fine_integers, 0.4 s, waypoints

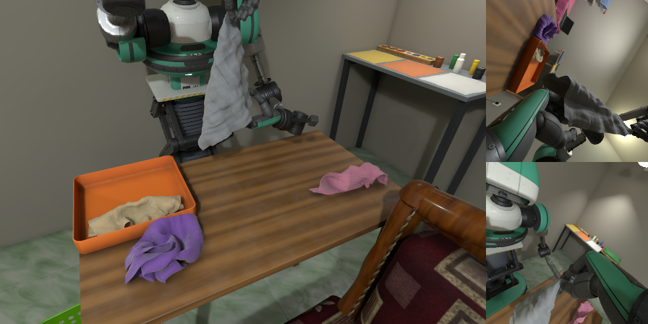R 499 -27 450, -27 8 -96, -45 87 20, 0, tips 13 40 125, 22 51 126, 3 51 126, -12 47 122, -27 49 109. L 467 14 237, -28 -52 81, -29 85 44, 32, tips 15 -24 124, 21 -70 125, 4 -70 125, -13 -71 122, -28 -73 109. Base. Camera 1140 -333 541, -73 38 -56, 46 89 1
49901,-2697,44951,7192,-28009,-2125,0,1262,3981,12528,2172,5116,12592,305,5086,12624,-1234,4680,12198,-2718,4893,10925,46652,1443,23708,5187,-3606,2201,3151,1510,-2355,12403,2121,-7017,12542,372,-6996,12496,-1271,-7084,12166,-2795,-7322,10936,0,0,0

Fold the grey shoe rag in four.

49905,-2700,44953,7194,-28009,-2125,0,1593,5678,11986,2043,4180,12216,386,4562,12363,-1234,4712,12197,-2707,4971,10922,45772,1500,23562,5186,-3609,2196,3170,1523,-2330,12407,2119,-7071,12517,368,-6955,12499,-1270,-7129,12190,-2790,-7341,10936,4,-3,-1
